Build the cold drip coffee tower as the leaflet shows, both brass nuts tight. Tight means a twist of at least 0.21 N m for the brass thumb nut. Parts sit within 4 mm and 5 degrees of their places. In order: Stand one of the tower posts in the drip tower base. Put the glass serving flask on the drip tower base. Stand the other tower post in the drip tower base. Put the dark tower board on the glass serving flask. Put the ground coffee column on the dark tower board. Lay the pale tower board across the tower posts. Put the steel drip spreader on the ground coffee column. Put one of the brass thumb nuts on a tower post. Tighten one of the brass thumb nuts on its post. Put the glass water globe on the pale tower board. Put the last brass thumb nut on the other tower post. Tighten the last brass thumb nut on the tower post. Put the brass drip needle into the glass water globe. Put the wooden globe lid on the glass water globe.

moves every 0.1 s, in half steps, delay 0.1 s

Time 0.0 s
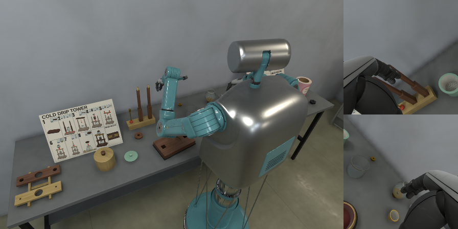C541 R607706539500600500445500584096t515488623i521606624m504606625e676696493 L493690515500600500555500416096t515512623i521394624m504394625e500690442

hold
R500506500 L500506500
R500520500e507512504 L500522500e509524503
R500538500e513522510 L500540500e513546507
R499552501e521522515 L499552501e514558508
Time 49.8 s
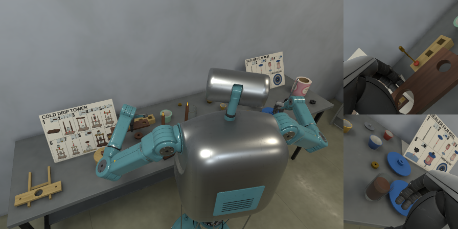C541 R681736523500600500503500600044t515517624i521576625m504576626e677694428 L445720476500600500538500407053t515487624i521420625m504419625e439700390

L564442543500494500500
L571436548500494500500
L575432549500492500500
L577432550500492500500e523468613
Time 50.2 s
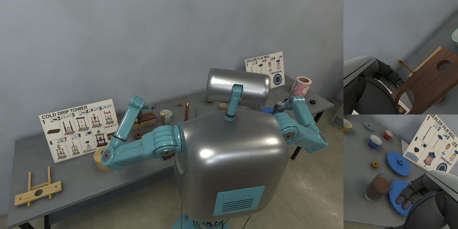C541 R681736523500600500503500600044t515517624i521576625m504576626e677694428 L459708485500600500542500409053t515487624i521420625m504419625e443699411

L578432552501494499500e513444606
L575432549501494499500e513432598
L579432545501494499500t500483498i501511499m500506499e518422593
L585434539500492500500e515400585
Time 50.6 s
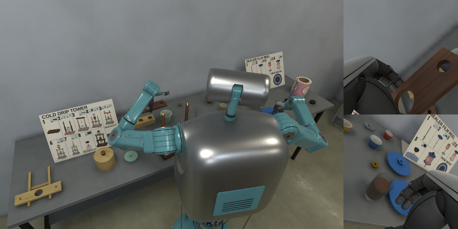C541 R681736523500600500503500600044t515517624i521576625m504576626e677695428 L473696494500600500546500411053t515487624i521420625m504419625e445690427

L592440526500492500500e513384575
L596446511501492499500e516380561
L597462484500492497500e521388547
L595480461500492497500e527400535
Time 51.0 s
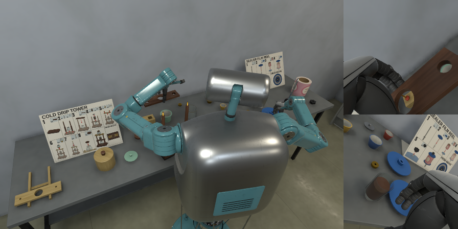C541 R681736524500600500503500600044t515517624i521576625m504576626e677694428 L494683500500600500552501414053t515488624i522420625m504419625e450662446

L580504450501494499500e530430527
L563520456501496499500e526458520
L538534473499498499500e513478510
L515540490e504486501
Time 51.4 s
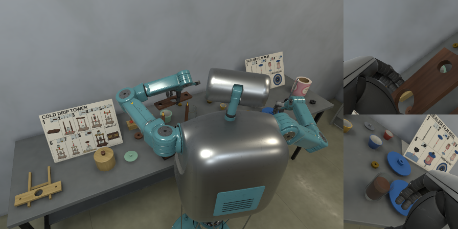C541 R681736523500600500503500600044t515517624i521576625m504576626e677695428 L509684491500600501555501417053t515488624i522420625m504419625e454652450

L503528497
hold
hold
hold
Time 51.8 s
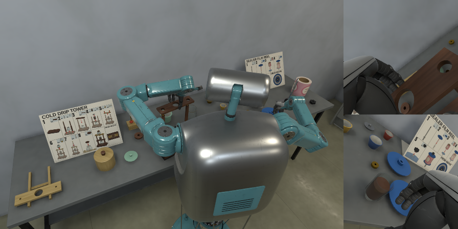C541 R681736523500600500503500600044t515517624i521576625m504576626e677694428 L511689490500600500555500417053t515488624i522420625m504419625e455651450

L500508500500496500500
L499516501500494500500e501496501
L500522500e500492500
L500524500t502483498i499510499e499492499
L500538500e497488497
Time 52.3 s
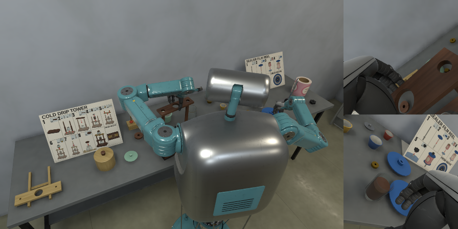C541 R681736523500600500503500600044t515517624i521576625m504576626e677694428 L511693490500600500558500418053t515488624i522420625m504419625e455650450

L500554500e499488499
L500564500e500496500
L500572500e503518503
L500574500e503534503
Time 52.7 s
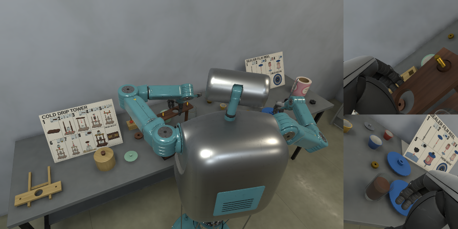C541 R681736523500600500503500600044t515517624i521576625m504576626e677694428 L511703490500600500558500418053t516488624i521420625m504419625e455649450

L500576500e503542503
L500576500e506540503
L500576500e504540501
L500572500e507540501
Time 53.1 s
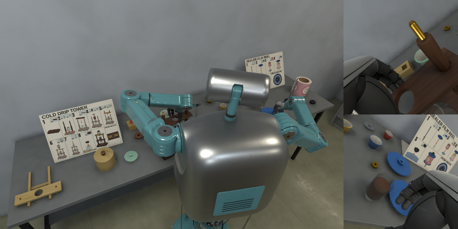C541 R681736523500600500503500600044t515517624i521576625m504576626e677694428 L511719490500600500558500418053t516488624i521420625m504419625e456657450

L500566500e508538500
L501554499e506528500
L500538500
L500520500
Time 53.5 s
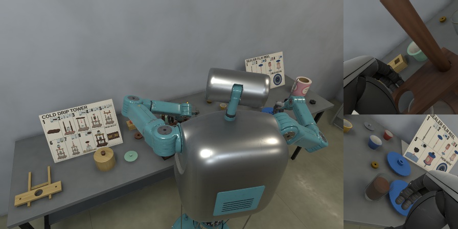C541 R681736523500600500503500600044t515517624i521576625m504576626e677694428 L511732490500600500557500418053t516488624i521420625m504419625e458664451

hold
hold
R490500524500502500500t500498500i501503500m500502500 Lt501487499i500508500m500504500
R480500548500504500500t500493500i501508500m500508500 Lt500496500i500503500m500501500
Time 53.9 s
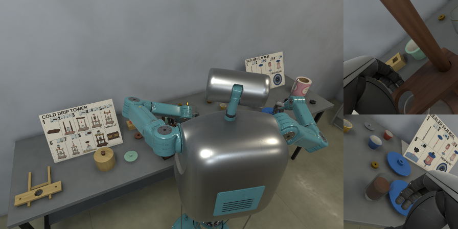C541 R681736523500600500503500600044t515517624i521576625m504576626e677694428 L511735490500600500557500418053t515488624i521420625m504419625e458665451

R471498569500504500500t500487500i500513500m500513500 Lt500501500i500499500m500499500
R467498579500504500500t500486500i500514500m500514500 Lt500501500i500499500
R465504581500506500500t500490500 Lt500501500i500498500m500498500
R469514574501506499500 L500496500t500502500i500498500m500497500
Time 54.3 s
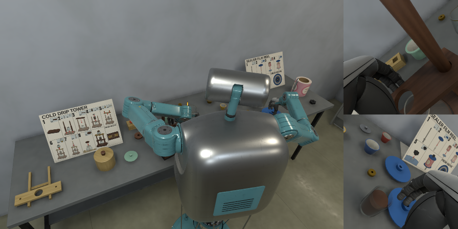C541 R675736538500600499506501600072t515504625i521591625m504591626e668695445 L511735490500600500557500418057t515490624i522418626m504418625e458665451

R478524551 L500472500t500505500i500494500m500494500
R487528527 L496446501t500508500i500491500m500492500
R497520509 L486430509
L470426519500502500500e474452486
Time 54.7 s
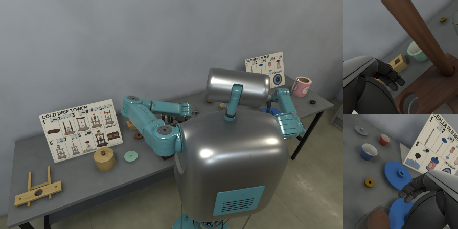C541 R671741548500600500509500600078t515500625i521593625m504593626e662695452 L510728491500600500557500418071t515496625i522410626m504411625e456661450

L452426531500504500500t500501500e460448475
L435430540500506500500e452452464
L422438539500508500500
L412448529500508500500
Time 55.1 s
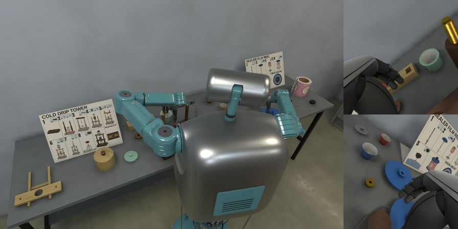C541 R671741548500600500509500600078t515500625i521593625m504593626e662696452 L499713497500600501555500416075t515498624i522409626m504409625e446651443

L402472508500508500500
L397498488500510500500
L399522471500510500500e439508411
L405536460500508500500e447512408
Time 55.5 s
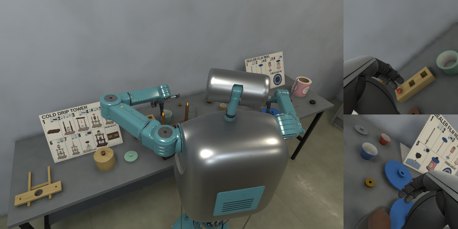C541 R671741548500600500509500600078t515500625i521593625m504593626e662696452 L482708499500600500550500413075t515498624i522409626m504409625e436650431

L411544451500506500500e454516404
L415548447500506500500
L418552447500508500500
L418554447499508501500
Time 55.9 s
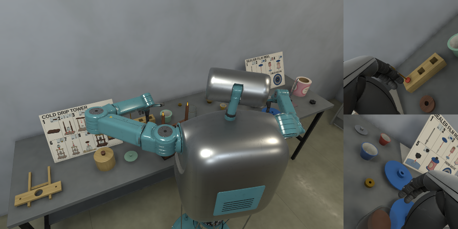C541 R671741547500600500509500600078t515500625i521593625m504593626e662695452 L460718488501600500544500410075t515498624i522409626m504409625e425654407

L419550448500506500500
L423546452500506500500
L439536462
L459526473500502500500
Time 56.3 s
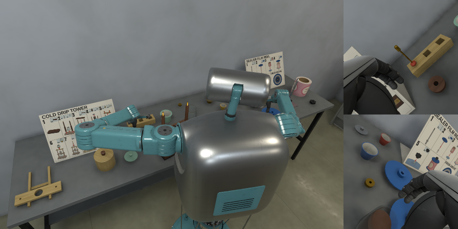C541 R671741548500600500509500600078t515500625i521593625m504593626e662695452 L446727479500600500540500408075t515498624i522409626m504409625e423656394

L477514486
R500500500
hold
hold
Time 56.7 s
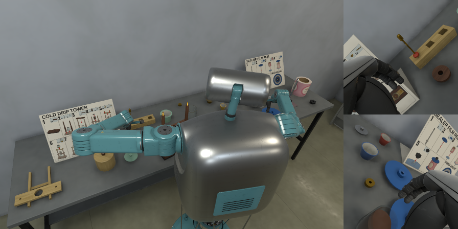C541 R671741548500600500509500600078t515500625i521593625m504593626e662695452 L440731475500600500539500408075t515498624i522409626m504409625e423656389

R500518500
R499534499
R499542499499500501500
R500540500
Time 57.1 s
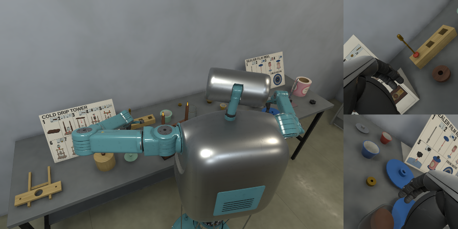C541 R671745547500600500509500600078t515500625i521593625m504593626e661696452 L440730475500600500539500408075t515498624i522409626m504409625e423656389

R499534501
R497528500
R500514500
hold
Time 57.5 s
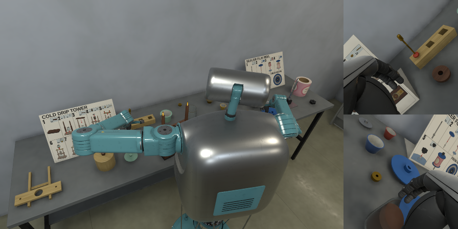C541 R670752547500600499509501600078t515500625i521593625m504593626e659697453 L440730475500600500539500408075t515498624i522409626m504409625e423656389

R500500500
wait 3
Rt500502500i500497500m500498500
Rt500504500i500495500m500495500
Rt500504500i500495500
Rt500504500i500495500m500495500
